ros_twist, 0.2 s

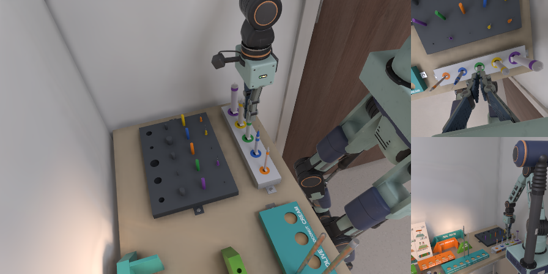R 405 -50 105, 1 0 -100, 18 -98 0, 5. Base. Camera 538 466 608, -1 -67 -75, -99 9 -6

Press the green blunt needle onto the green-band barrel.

twist: {linear: {x: 0.003, y: 0.000, z: 0.001}, angular: {x: 0.00, y: 0.00, z: 0.00}}
gripper: {position: 0.020}
cmd_vel: {linear: {x: 0.000, y: 0.000}, angular: {z: 0.00}}
